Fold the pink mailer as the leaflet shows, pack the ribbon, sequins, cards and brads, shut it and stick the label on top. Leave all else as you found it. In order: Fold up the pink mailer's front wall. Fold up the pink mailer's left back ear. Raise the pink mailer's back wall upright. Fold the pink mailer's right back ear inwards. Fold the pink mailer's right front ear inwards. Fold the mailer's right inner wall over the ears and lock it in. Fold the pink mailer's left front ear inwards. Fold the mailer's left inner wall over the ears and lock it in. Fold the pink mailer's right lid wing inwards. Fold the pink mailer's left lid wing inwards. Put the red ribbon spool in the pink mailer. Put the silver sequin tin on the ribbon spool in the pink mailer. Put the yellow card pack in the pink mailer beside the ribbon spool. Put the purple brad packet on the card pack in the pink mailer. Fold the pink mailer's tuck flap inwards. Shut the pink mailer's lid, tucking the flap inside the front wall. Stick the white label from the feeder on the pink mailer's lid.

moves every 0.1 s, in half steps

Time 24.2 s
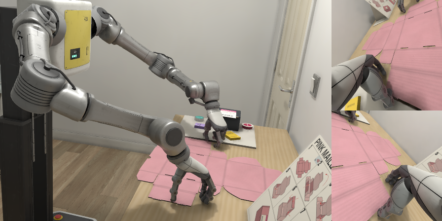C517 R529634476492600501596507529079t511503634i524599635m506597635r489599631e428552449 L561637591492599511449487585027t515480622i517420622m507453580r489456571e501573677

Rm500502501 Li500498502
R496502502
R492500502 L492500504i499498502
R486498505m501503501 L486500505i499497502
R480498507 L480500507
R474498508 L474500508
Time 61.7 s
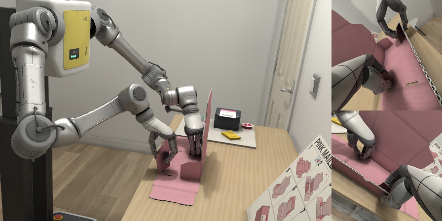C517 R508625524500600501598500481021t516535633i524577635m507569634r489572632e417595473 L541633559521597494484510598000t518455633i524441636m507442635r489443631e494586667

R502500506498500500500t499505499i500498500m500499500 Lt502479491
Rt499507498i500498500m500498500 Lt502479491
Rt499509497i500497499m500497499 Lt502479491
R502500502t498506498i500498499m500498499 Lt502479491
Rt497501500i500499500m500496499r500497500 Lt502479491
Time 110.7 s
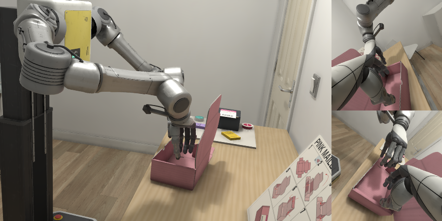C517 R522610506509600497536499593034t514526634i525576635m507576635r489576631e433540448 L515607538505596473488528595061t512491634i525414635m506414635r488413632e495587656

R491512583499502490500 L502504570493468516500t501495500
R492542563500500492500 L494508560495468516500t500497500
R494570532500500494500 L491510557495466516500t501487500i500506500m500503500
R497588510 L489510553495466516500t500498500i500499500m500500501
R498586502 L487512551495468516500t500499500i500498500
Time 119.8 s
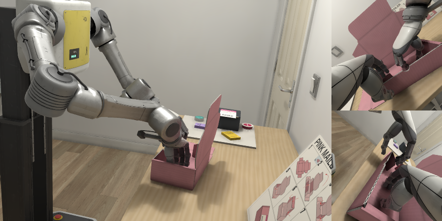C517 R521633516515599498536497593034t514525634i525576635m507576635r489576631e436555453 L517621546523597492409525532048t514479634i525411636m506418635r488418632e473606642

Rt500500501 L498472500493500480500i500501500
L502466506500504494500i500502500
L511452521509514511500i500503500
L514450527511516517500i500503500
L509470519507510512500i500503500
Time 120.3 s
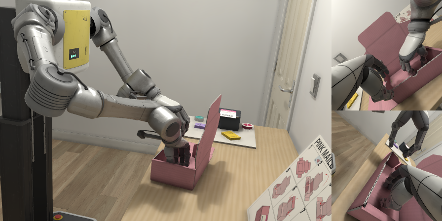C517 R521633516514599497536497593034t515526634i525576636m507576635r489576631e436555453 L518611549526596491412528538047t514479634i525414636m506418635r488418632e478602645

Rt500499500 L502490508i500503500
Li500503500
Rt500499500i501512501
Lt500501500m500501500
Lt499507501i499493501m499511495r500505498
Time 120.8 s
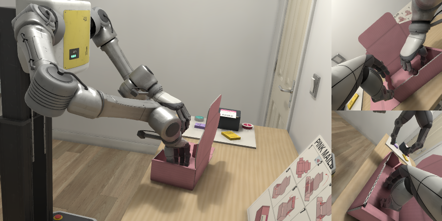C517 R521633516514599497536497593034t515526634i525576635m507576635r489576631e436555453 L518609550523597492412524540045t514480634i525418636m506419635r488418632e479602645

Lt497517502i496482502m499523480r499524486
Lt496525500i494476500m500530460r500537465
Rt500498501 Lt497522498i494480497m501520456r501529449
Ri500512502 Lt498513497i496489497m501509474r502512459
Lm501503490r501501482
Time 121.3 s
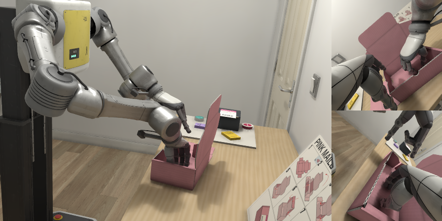C517 R521633516514599497536498593034t515526634i525576635m507576635r489576631e436555453 L518609550523597492412524540071t509508634i517390635m506453586r489458578e479602645

Lm500500494r500500494
Lr500499497
L507502510500508502500t501495501i500503501r500499497
L520504525500520504500t501491501i499507501e521486551
Ri501512502 L530504538500532506500t502489501i500510501e531478576
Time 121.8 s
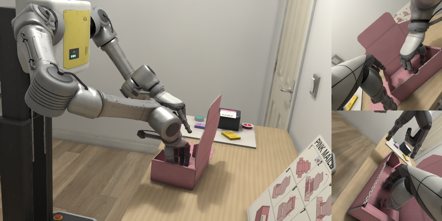C517 R521633516514599497536498593034t515526634i525576635m507576635r489576631e436555453 L520610552521597491414523546066t510505634i517392635m506453580r489457571e481601650

Rt499497500 L533504546500536508500t502490500i500510500e531472586
L531504546500538508500t502490499i500509500e529466584
L533502542498536508500t502491495i500509497e527460583
L533502542498536508500t502491492i499510493
L533504544500536506500t503491490i500510491
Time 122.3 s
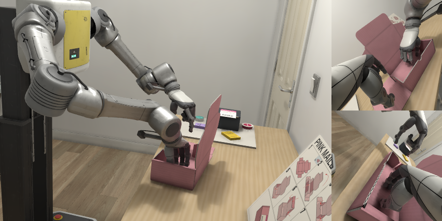C517 R521633516515599498536497593034t514525634i525575635m507576635r489576631e436555453 L527611561512598487430518569043t512489631i516408634m506453580r489457571e488592671

L533504544500538506500t501496495i500509491
L533504542498538508500t501497496i500504495
Ri501514502 L533506542498536508500i500502498
L530506540500536508500t500498499
L530510538500536506500t500498500i500501500
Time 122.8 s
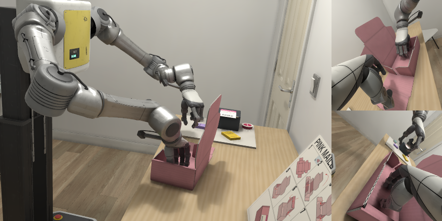C517 R521633516515599498536497593035t514525634i525575635m507576635r489576631e435555453 L535612573501599485459514590030t514482622i516418624m506453580r489457571e495576686

L530516532498536504500t500498503i501505499r500500499
Rt500499501 L528522526496536502500t500501500i500501500r500501500
Ri501515502 L527526520494536500500t500499499i500502499r499500500
L525532517494536498500i499498500r500500501
L523538513492536496500i500498500
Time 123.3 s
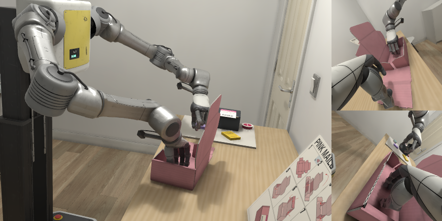C517 R521633516514599497536497593034t514525634i525576636m507576635r489576631e435555453 L542618580495598482490517598027t515480622i517421623m506453580r489457571e501564689

L523540509492536496500
L521542509492536496500
Ri501515501 L520540507492536494500
L521542509492536494500
L516534507494530496500
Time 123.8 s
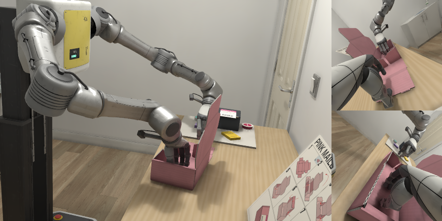C517 R521633516514599497536498593034t514526634i525577635m507576635r489576631e435555453 L547629582492597476522525594028t515480622i517419623m506453580r489457572e503568680

L508518504
Rt500497500 L502504500500504498500
hold
hold
L502512502
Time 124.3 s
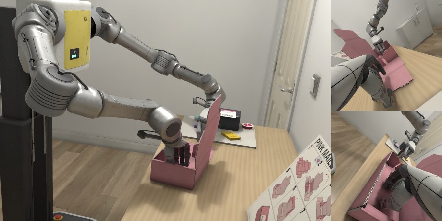C517 R521633516514599497536497593035t514525634i525576635m507576635r489576631e435555453 L548631582492597475529526592028t515480622i517419623m506453580r489457572e503569677

L502522502
L500526500
L500520498
L498510494
Ri502514502 L495504488
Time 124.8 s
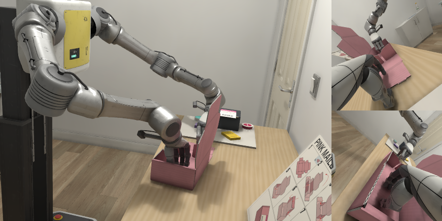C517 R521633516514599497536497593035t514525634i525576635m507576635r489576631e435555453 L548636582492597475529526592027t515479622i517419623m506453580r489457572e503572675

Rt499498501 L493502484
L495502486e507496490
L497502490e506496492
hold
hold
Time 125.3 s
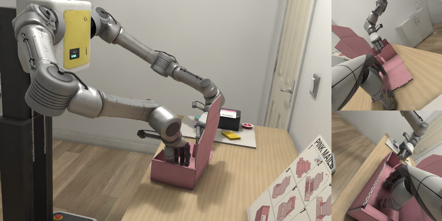C517 R521633516514599497536498593035t514525634i525576635m507576635r489576631e435555453 L547635580492597476529525592031t514483622i517419623m506453580r489457572e503571674

Lt501496501
L498498496t501495501
L500494498
L500490496t501494500
L498486496t501493499
Ri501514502 L498482494
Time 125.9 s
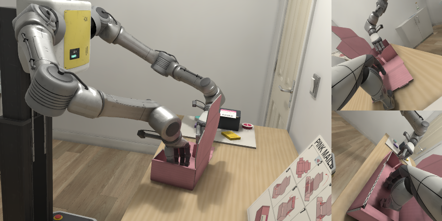C517 R521633516514599497536498593035t514525634i525576635m507576635r489576631e435555453 L547634579492597476529526592031t514483623i517419623m506453580r489457572e504570675

L498480494
L497476490t502492499
L495472486t502491499
L493470482
L491470477t502490498
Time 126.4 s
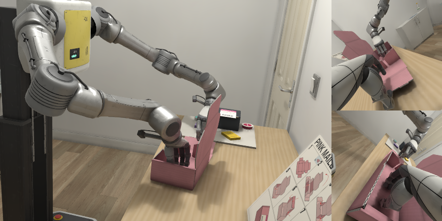C517 R521633516514599497536498593035t514525634i525576635m507576635r489576631e435555453 L547628579492597476529525592031t514483623i517419623m506453580r489457572e505568676

L490472473
Ri502515502 L488474471t502489498
L488478469
L490486475t502489499
L498502496
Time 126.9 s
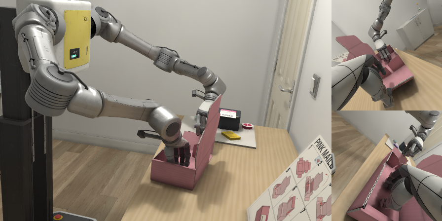C517 R521633516514599497536497593035t514525634i525576636m507576635r489576631e435555453 L545621573492597476529525592025t515477621i517419623m506453580r489457572e506565674

L505518522
L513538543t501497501
L515554549t500499502e489518509
L512560535t500500502e490520499
L505552516t500504501
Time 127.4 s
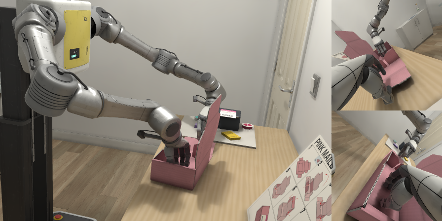C517 R521633516515599497536497593034t514525634i525576636m507576635r489576631e435555453 L548630581492597475529526592021t516473622i517419623m506453580r489457572e504568676

L500532504t499506500
hold
hold
Lt500502500
Rt500497500i502515501 L500500500
L500502498
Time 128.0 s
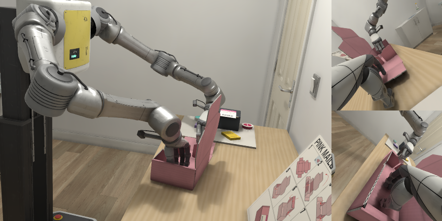C517 R521633516515599498536497593034t514525634i525576636m507576635r489576631e435555453 L548634582492597475529526592028t515480622i517419623m506453580r489457572e503570676

L498504492
L493502476
L488498463
L488486463
L490470473
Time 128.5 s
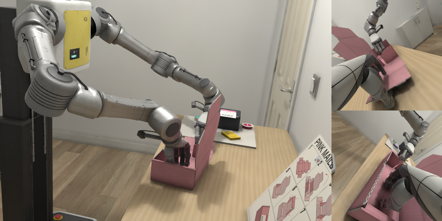C517 R521633516514599498536497593035t514525634i525576635m507576635r489576631e435555453 L546634575492597476529526592028t515480622i517419623m506453580r489457572e504571672

L493450476
Ri501514502 L490438473e518470497
L486434461t500499500e519468491
L483436451e521470481
L478442439
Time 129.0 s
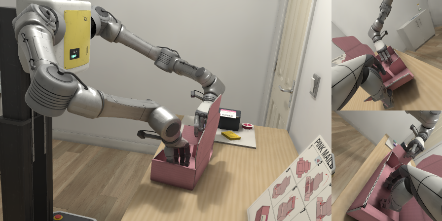C517 R521633516515599498536497593035t514525634i525576635m507576635r489576631e435555453 L543620568492597476529526592029t514481622i517419623m506453580r489457572e508564671

L476448431
L471462422
Rt500498501 L471474420t501497499
L481488445
hold
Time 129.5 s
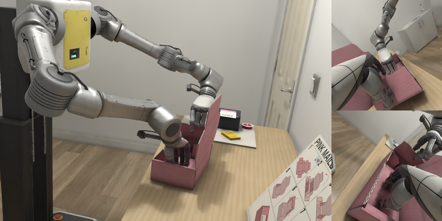C517 R521633516515599498536497593034t514526634i525576636m507576635r489576631e435555453 L536609548492597476529525592028t515480621i517419623m506452580r489457572e511561660

hold
L502502504t500498501
Ri502514501 Lm501501501
L502498506
L512484533
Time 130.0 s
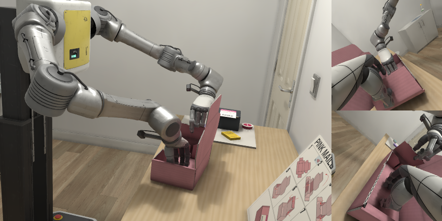C517 R521633516514599497536497593034t514526634i525577635m507576635r489576631e435555453 L536609549492597476529526592027t515479622i517419623m507453580r489457572e511561661

L524470567t500499500e501478550
L533474590e498478564
Rt499496501 L536488598
L531500588500502502500t500501500
Ri501513502 L527502575
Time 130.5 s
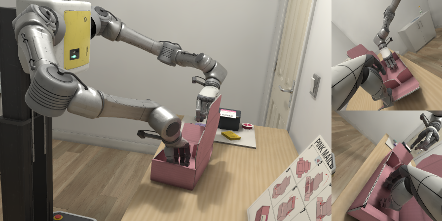C517 R521633516514599497536498593034t514526634i525577635m507576635r489576631e435555453 L543605569492597475529526592026t515479622i517419623m507453581r489457572e510557676

L522502565500502500500
L520502561500502500500
Ri501512502 L512502539
L507500514502502500500
hold
